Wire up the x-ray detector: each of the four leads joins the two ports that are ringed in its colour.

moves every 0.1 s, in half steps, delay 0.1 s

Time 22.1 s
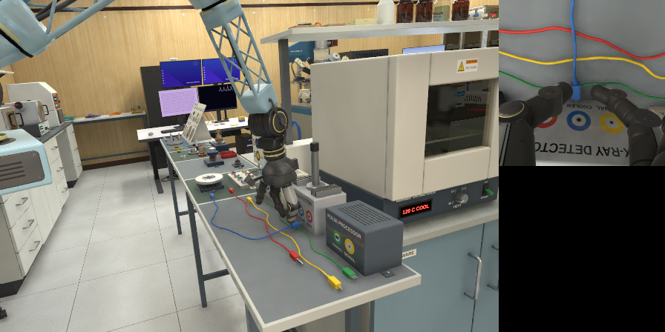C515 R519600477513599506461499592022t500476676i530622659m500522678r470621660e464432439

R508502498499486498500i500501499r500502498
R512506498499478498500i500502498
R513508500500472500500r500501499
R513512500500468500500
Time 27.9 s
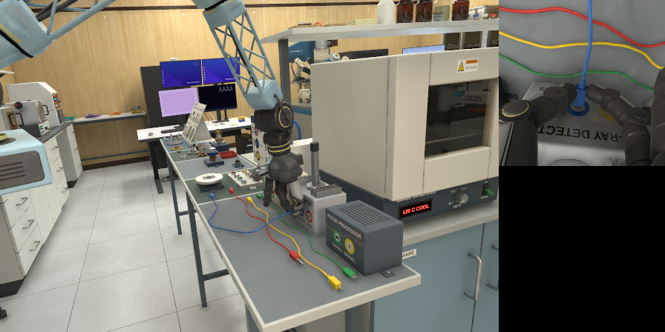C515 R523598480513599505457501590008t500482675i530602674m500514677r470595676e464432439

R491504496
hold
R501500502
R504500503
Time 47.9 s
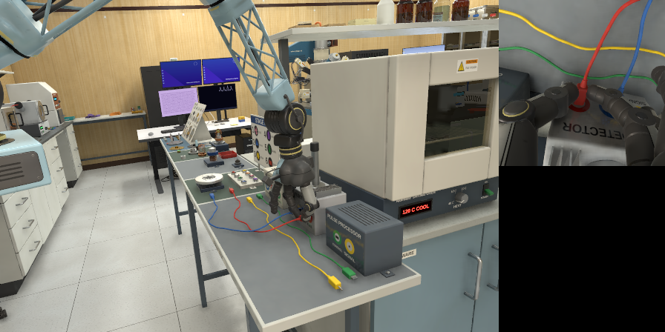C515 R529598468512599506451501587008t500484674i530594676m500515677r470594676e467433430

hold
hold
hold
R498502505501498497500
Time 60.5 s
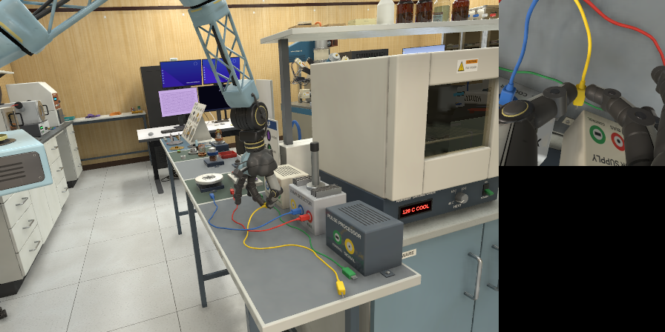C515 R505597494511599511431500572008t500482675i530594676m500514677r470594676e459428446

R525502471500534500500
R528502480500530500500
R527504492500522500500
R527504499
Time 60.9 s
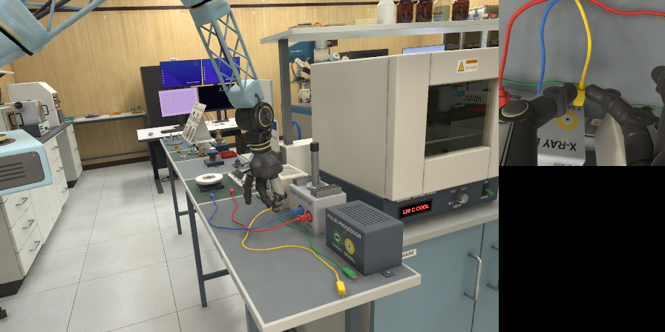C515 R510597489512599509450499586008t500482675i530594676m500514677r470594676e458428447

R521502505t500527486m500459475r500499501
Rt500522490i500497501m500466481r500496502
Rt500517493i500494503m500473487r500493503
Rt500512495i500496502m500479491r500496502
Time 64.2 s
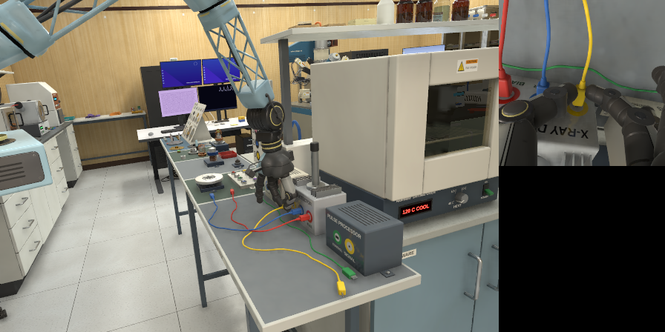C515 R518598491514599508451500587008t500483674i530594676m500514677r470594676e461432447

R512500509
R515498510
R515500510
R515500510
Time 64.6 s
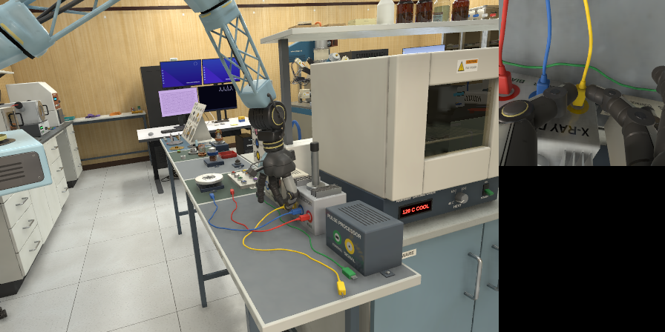C515 R520597491513599507451500587008t500483674i530594676m500514677r470594676e461433447

R516500509
R519500510
R501502502500500500500
hold
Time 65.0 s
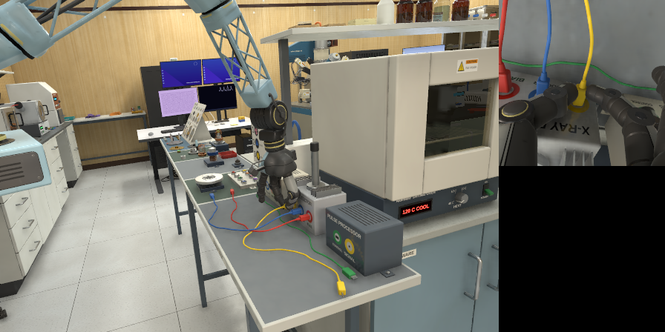C515 R520598492513599507451500587008t500483674i530594676m500514677r470594676e462433447

R502502504502498499500
R502500504
hold
hold
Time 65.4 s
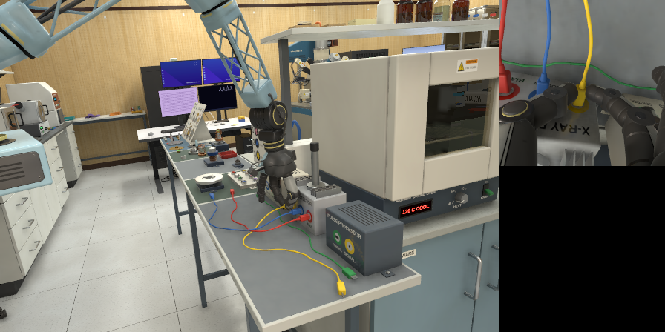C515 R520597492513599508451500587008t500483674i530594676m500514677r470594676e462433447

R498500505
R495500503
hold
hold
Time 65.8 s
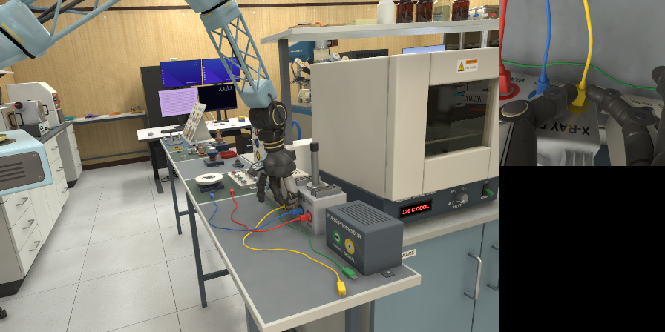C515 R520597492513599508451500587008t500483674i530594676m500514677r470594676e462433447

R497500504t500525487m500460476
Rt500509497m500485494
Rt500499500m500500501
R499500503m500501500
Rt500500499
R498498501m500501499
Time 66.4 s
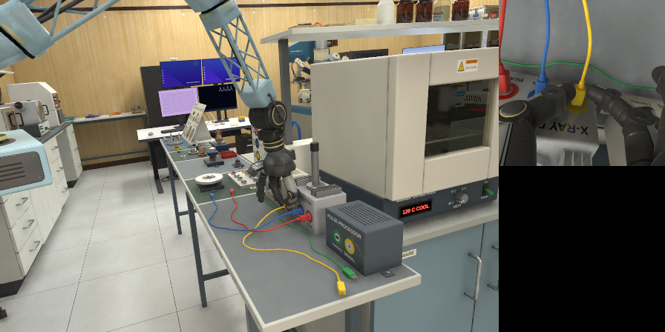C515 R520597492513599508451500587012t500480675i530594676m500515678r470594676e461433447

R496488500t500498500i500502499m500503500r500502499
R492478498t500493501i500511494m500509500r500511495
R481468494t500491501i500520489m500509500r500516491
R472466490t500493501i500520488r500520488
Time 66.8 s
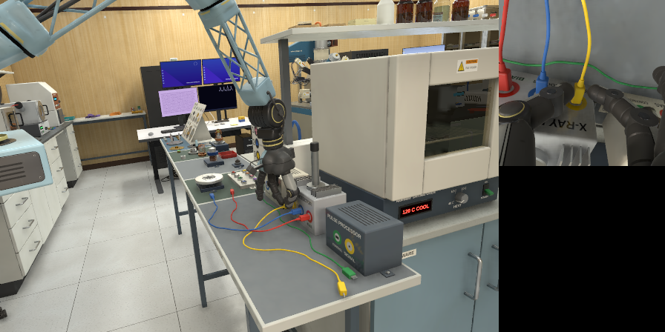C515 R519595492513599508451500587018t500477675i530597675m500519678r470597675e460431446

R472476490t500497501i500517488r500518488
R480490493t500500501i500511491r500514490
R489498497t500501500i500508494r500508494
Rt500501500
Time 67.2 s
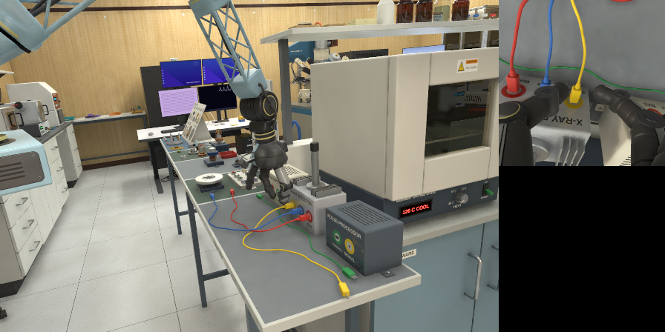C515 R514590490513599508451500587031t500471676i530620660m500525678r470620661e457425445

Rr500502498
hold
Rm500501501
Rt500491503m500509503
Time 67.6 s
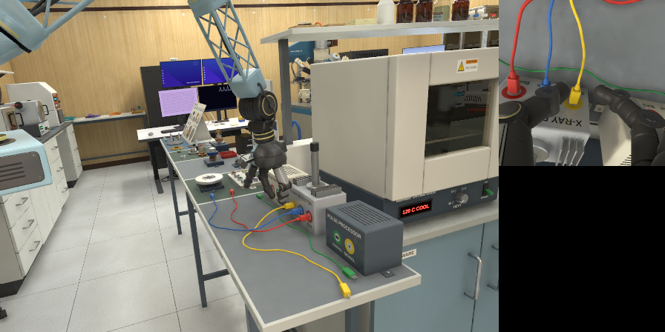C515 R513590490513599508451500587030t500472676i530625657m500525678r470624657e456424445

Rt500470507m500530506
Rt500449504m500550503
Rt500446497m500553497
Rm500536494
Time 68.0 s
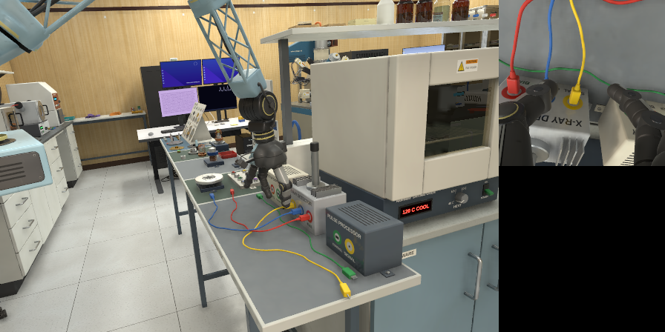C515 R513590490513599508451500587084t500447683i530624657m500554684r470625657e457424445

Rt500479494
Rt500490497
Rt500495498
R501500497t500500499m500499500
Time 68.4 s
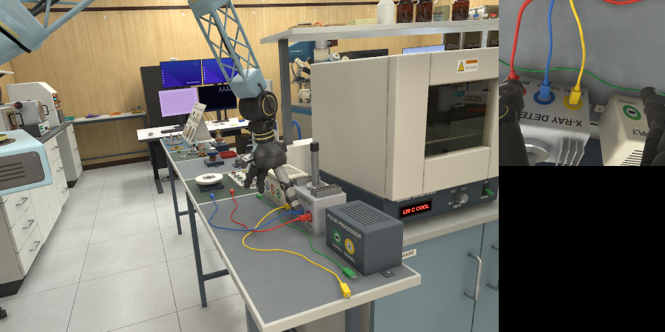C515 R513590490513599508451500587152t500409677i530624657m500590678r470625657e457424445

R505502488t500504500m500495500
R507504476t500507500m500492500
R512506455t500509499m500491499
R517506439t500510499m500490499
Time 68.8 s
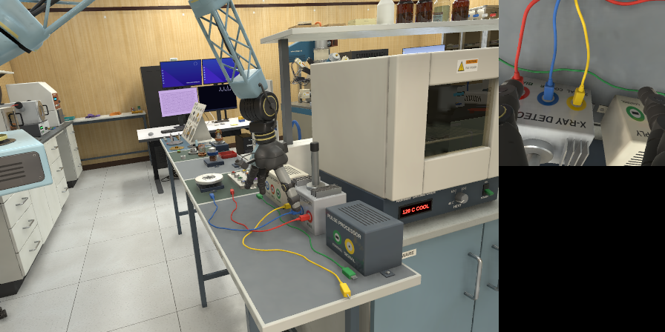C515 R514591487513599508451500587149t500413677i530624657m500584679r470625657e457425444

R521508430t500509499m500490499
R523510429t500507500m500490500
R521510430t500506500m500490500
R521508430t500506500m500489501
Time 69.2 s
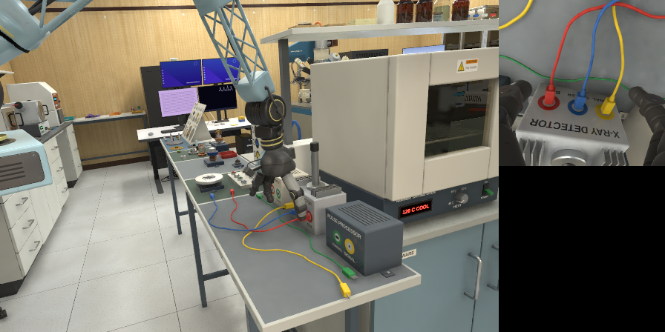C515 R518592474513599508451500587124t500424676i530624657m500571678r470625657e461425434

R520508428499500498500t500507499m500489500
R521510430t500508500m500489500
R521510430500500500500t500508500m500489500
R522508431500496500500t500509500m500489500
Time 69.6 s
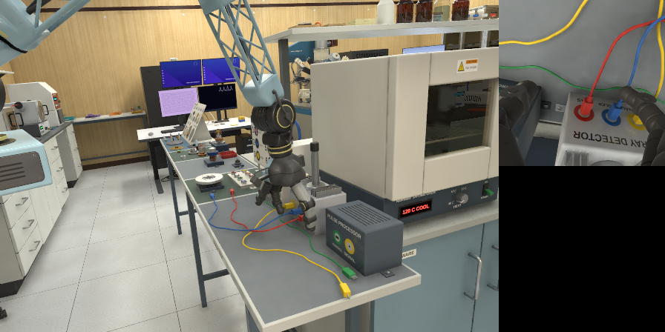C515 R523594459514599508451500587103t500431676i530624657m500558678r470625657e464426423

R519508438500488500500t500509500m500488495
R516508446501480502500t500509500m500488490
R514508449501476502500t500509500m500489486
R517506448501474502500t500509500m500490487
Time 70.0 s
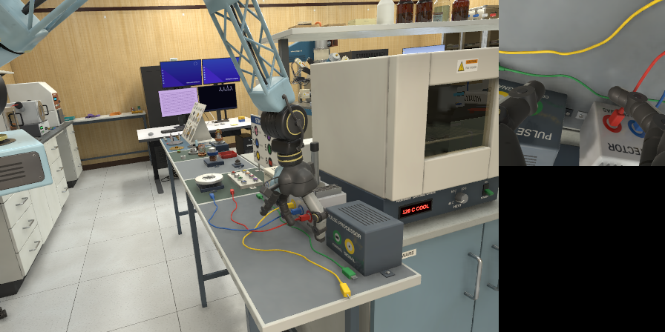C515 R527596446512599509444500583078t500441676i530624657m500542673r470625657e467429410

R515506449499474503500t500509498m500491492
R516506450499474503500t500510493m500490496
R516506450500476500500t500511488m500494499
R515506449500476500500t500511485m500495500
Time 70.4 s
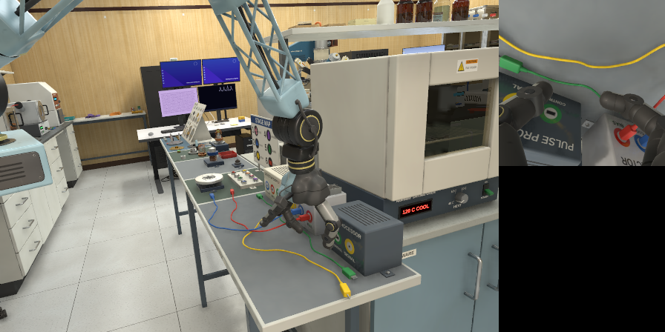C515 R530598435509599510429499570055t500452674i530624657m500530660r470625657e469433394

R514508449501474502500t500510488m500497500
R516508450499474503500t500509493
R516508450499476503500t500507498
R516506450500476500500t500506500m500499500
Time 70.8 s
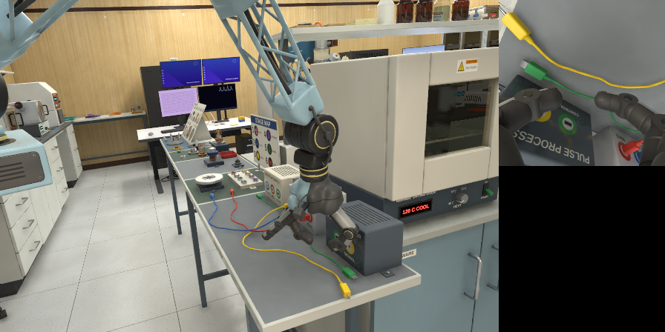C515 R533599424505599511417498556036t500466658i530624657m500525660r470625657e470439380

R515506449500474500500t500505501
R515506449498474501500t500499500m500497499r500499501e499524455
R516508450498476501500t500502498i500497502m500491496r500495505e499524460
R516508453498476501500t500502500i500500499m500501500r500501500e497526461
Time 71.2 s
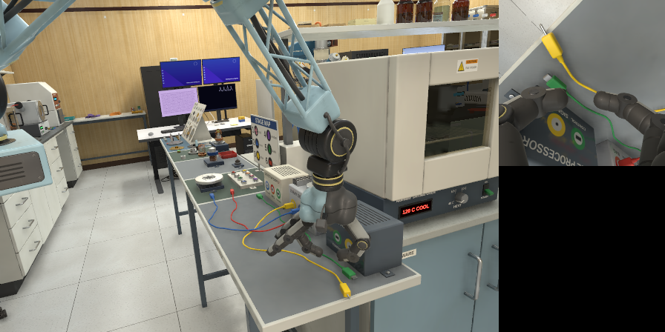C515 R537600413502599511408498539029t500471658i530624657m500524660r470625657e469444369

R514506454498478501500t500504499i500499500m500497499r500499501e495524462
R511504462500480500500t500502501i500503498m500505502r500502498e496522468
R506504474500486500500e499514480
R505502484500492500500r500503497
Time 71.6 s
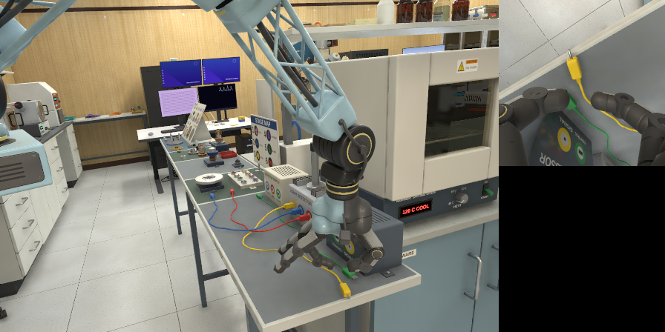C515 R539602404500599511403497523024t500474657i530624657m500521659r470622659e469449361

R503500494500496500500
hold
hold
hold
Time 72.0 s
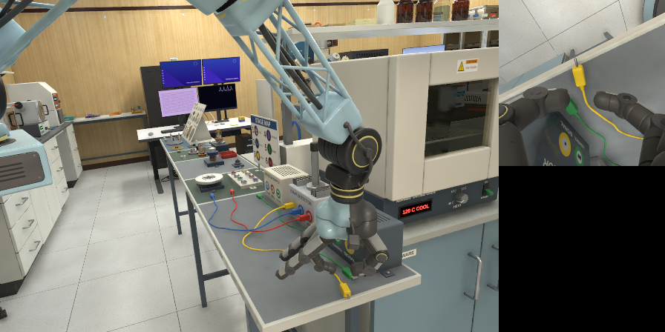C515 R540602402499599511402497519027t500474658i530624658m500524660r470622659e469450359

Rr500504496
R500500500
R499508498500494500500
R500516496498488501500
R500526496498482501500
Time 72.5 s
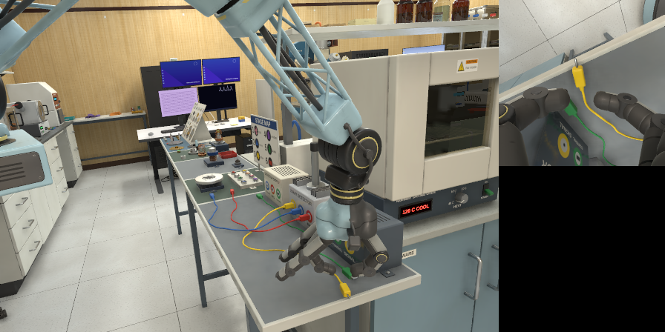C515 R540603401499599511401497516027t500474658i530624658m500524660r470622659e469451359

R502532495500478500500
R501534497500482500500
R499530498500490500500
R500520500
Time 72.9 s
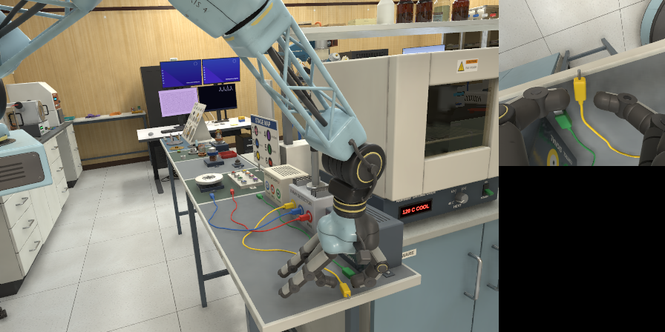C515 R540610401497599510400496503027t500474658i530624658m500524660r470622659e471457358

R500512500
hold
hold
R500500500t500502500m500498500r500502498
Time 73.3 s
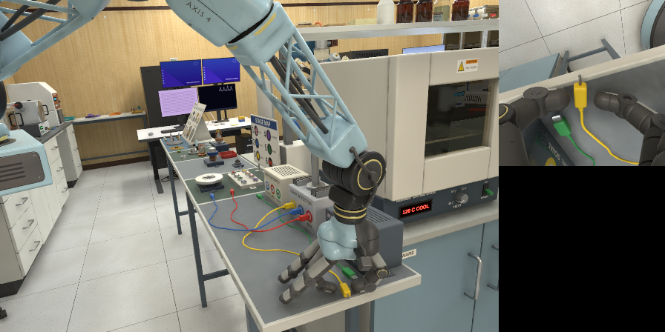C515 R540612401497599510400496503027t500474658i530624658m500524660r470622659e472460358

Rt500505500m500495500
hold
Rt500504500m500495500r500503497
Rt500503500m500495500
Rt500503500m500495500
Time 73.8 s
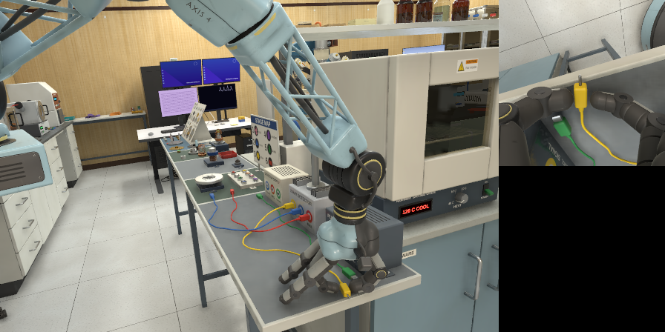C515 R540612400497599510400497503018t500478658i530624658m500519660r470621660e472460358

Rt500504499m500495500
Rt500501499m500499500
Rt500501498i500499500m500496498r500503497
Rt500504497i500496503m500492495r500499500
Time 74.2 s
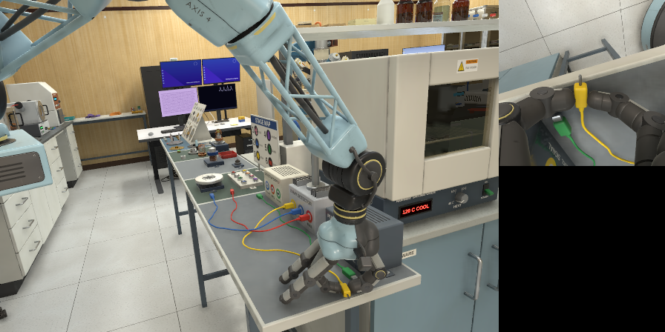C515 R540612400497599510400497503012t500480658i530624658m500516660r470620661e472460358

Rt500506497i500493506m500489494r500496504
Ri500493505r500494505
R498500501t500507497i500494504m500490495r500494504
Ri500494504r500494504
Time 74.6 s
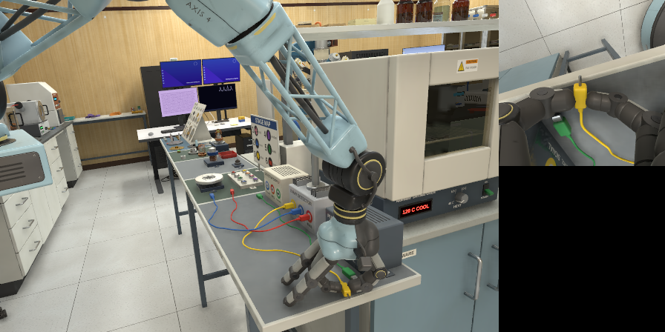C515 R540612400497599510400496503010t500481657i530616665m500514659r470615665e472460358

Ri500495503r500495504
Rm500489495r500493504
hold
hold
